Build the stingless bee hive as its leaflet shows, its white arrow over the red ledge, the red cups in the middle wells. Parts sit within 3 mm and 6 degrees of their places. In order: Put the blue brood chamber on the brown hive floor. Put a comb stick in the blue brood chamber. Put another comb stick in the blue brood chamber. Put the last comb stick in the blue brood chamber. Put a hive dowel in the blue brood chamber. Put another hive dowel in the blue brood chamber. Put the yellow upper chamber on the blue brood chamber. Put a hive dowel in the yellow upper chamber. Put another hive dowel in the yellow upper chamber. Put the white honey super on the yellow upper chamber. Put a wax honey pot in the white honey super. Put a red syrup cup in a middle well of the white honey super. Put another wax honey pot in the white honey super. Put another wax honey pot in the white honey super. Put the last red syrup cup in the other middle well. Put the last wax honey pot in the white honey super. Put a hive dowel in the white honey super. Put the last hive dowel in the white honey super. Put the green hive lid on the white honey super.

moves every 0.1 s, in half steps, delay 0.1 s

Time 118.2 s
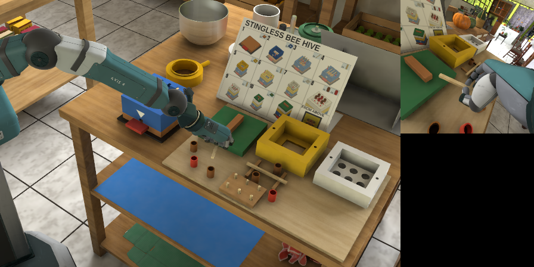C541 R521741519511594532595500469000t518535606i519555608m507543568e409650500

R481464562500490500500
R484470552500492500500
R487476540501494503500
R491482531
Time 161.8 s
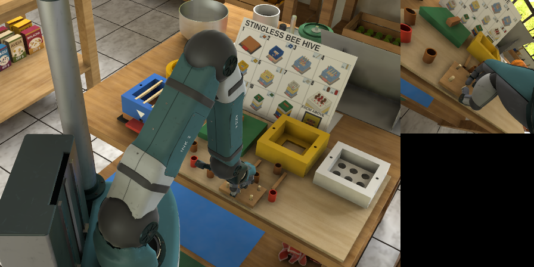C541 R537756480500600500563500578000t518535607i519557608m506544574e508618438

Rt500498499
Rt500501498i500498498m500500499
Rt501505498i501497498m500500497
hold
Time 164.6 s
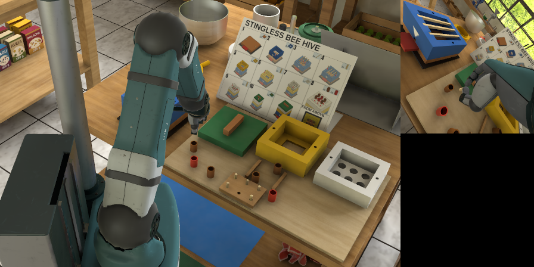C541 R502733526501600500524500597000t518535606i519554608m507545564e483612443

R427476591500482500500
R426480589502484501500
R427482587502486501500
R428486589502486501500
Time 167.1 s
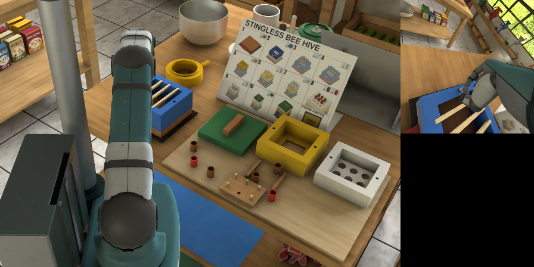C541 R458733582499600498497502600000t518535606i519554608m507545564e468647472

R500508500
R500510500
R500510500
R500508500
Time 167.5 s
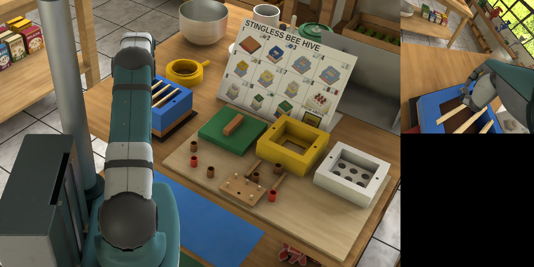C541 R458735582499600498497502600000t518535606i519554608m507545564e468648472

R501506498
hold
hold
Rt500503499i500497499
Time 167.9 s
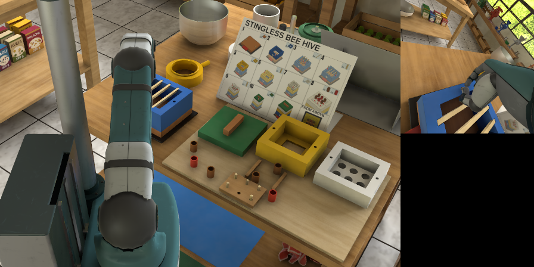C541 R458735582499600498497502600000t518535606i519554608m507545564e468649472

Rt500501500i500499500
Rt500499500i500501500
Rt500496501i500503499
Rt500494501i500506499
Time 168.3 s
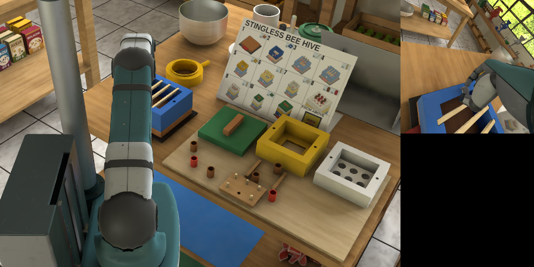C541 R458735582499600498497502600000t518534606i519555608m507545564e468649472

Rt500496501i499508500m500499504
Rt500499499m500499507
Rt500501499m500499507
R500498500m500500506
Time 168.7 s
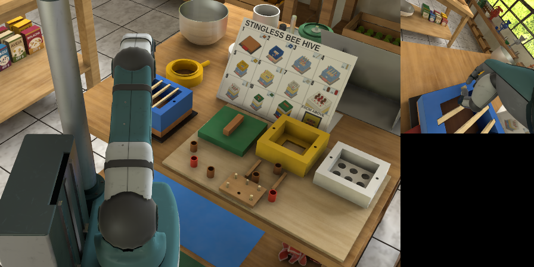C541 R458736582499600498497502600007t518531606i518562608m507543570e468649472

R500492500
R500486500
R500478500m500500501
R501472498t500499500i500501499
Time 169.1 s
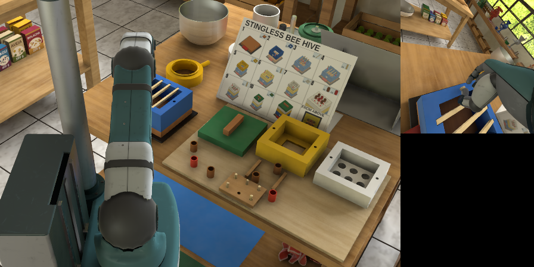C541 R458733582499600498497502600007t518532606i518563608m507544573e468648472

R509472486500502500500
R523478471500504500500i500501500
R539488452500506500500
R550498438500508500500
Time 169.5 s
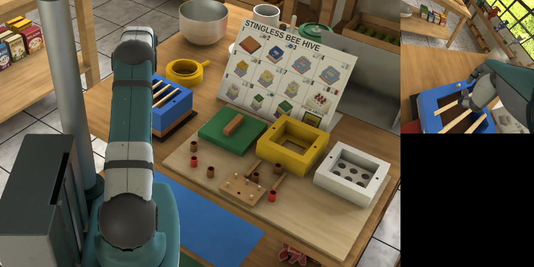C541 R462729576499600498499502600008t518531606i518564608m507543574e469639468

R559506424500510500500
R564508418498510499500
R570508416498510499500
R570508414498512499500
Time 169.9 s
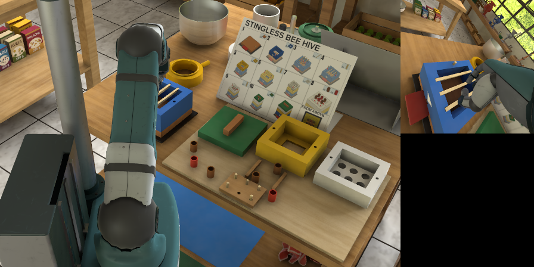C541 R475730560499600498506502600008t518531606i518564608m507543574e474627460

R570510414500514500500
R570512414500514500500
R570514416498514499500
R570516416498514499500
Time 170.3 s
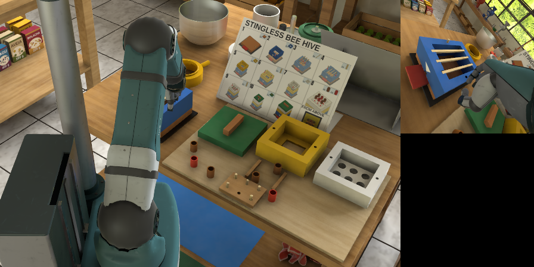C541 R489733543498600499516501599008t518531606i518564608m507543574e480618451

R570518416498514499500
R570518414498516499500
R572518415498516499500
R572518415501518498500
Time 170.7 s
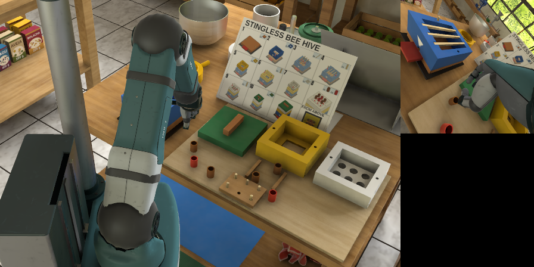C541 R503736526499600499527501596008t518531606i518564608m507543574e485614445

R572518415501518498500
R570518414498520499500
R570518414498520499500
R572518415500522500500
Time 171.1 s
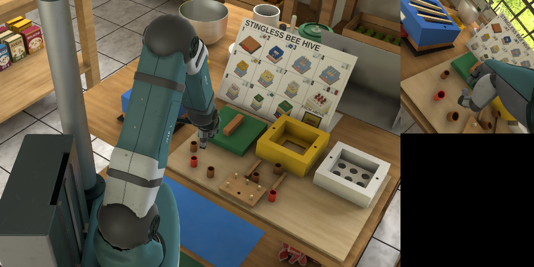C541 R517740508499600500540501591008t518531606i518564608m507543574e491611439

R572518415500522500500
R572518415498524499500
R570518414499524497500
R570518416499524497500
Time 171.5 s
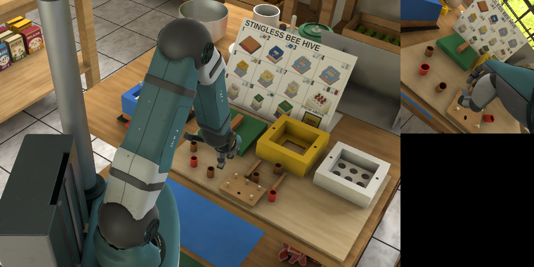C541 R530744492499600500555500583008t518531606i518564608m507543574e498611435

R563516424498522499500
R556516431498520499500
R547516445500516500500
R537516456501514498500
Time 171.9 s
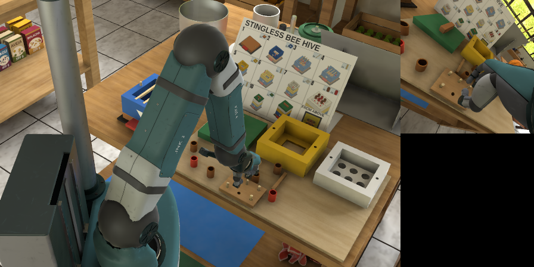C541 R541747478499600500567500575008t518531606i518564608m507543574e505612431

R526518468500510500500
R517516479
R510510489498502499500
hold
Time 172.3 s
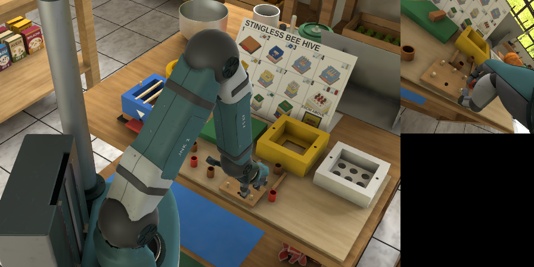C541 R545750474500600500570501571008t518531606i518564608m507543574e508614431

hold
hold
R502510501
R504522502501500498500
R504528502
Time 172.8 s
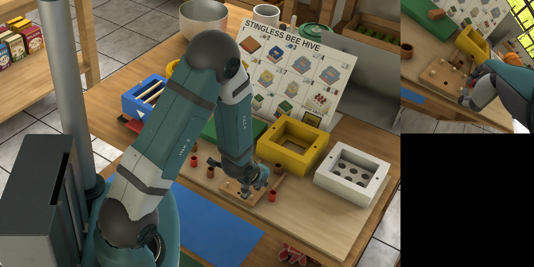C541 R545751474500600500570500571008t518531606i518564608m507543574e510615432

R502524501
R500514500
hold
hold
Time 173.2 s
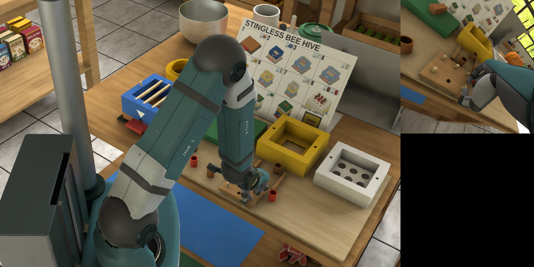C541 R546756474500600500570500571008t518531606i518564608m507543574e512618435

Rt500505500i500495500
hold
Ri500495500
Ri501495500
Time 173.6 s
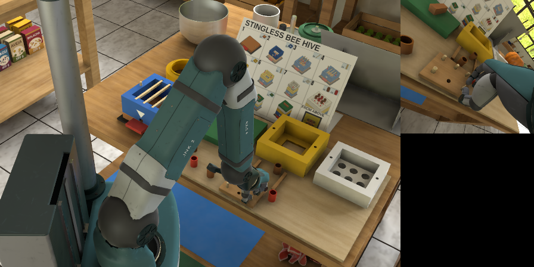C541 R546756474500600500570500571001t518535606i518559608m507543574e512618435

Ri501495500
Rt500501500i501495500
Rt500502500i500495499
Rt500499499i500499499
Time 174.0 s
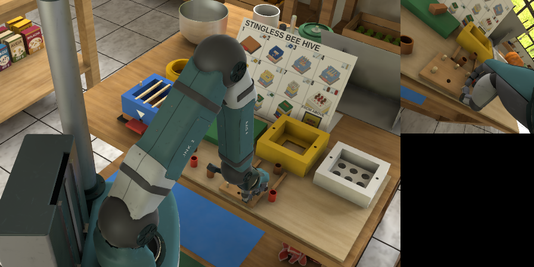C541 R546755474500600500570500571000t518536606i519554608m507543574e512618434

Rt500501498i500498498m500500498
Rt500502498m500500497
Rt500503499i500497499m500500497
Rm500500497
